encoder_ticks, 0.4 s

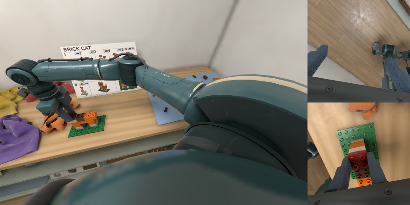R joints 86 2 -84 60 83 -93 -2, 537 21 99, 0 0 -100, 86 -51 0, 31. L joints 19 103 -6 108 106 -99 16, 335 469 226, 0 0 -100, 0 -100 0, 110. Torso joints 355. Base. Head -44 46. Camera 87 -56 464, 50 -48 -72, -69 -72 0
3027,2073,1096,2733,2995,985,2027,31,2267,3223,1978,3272,3256,924,2228,110,355,0,0,2048,1548,2574

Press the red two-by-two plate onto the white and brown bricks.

3014,2071,1092,2727,2987,996,2022,0,2253,3221,1991,3268,3255,923,2228,110,355,0,0,2048,1550,2573
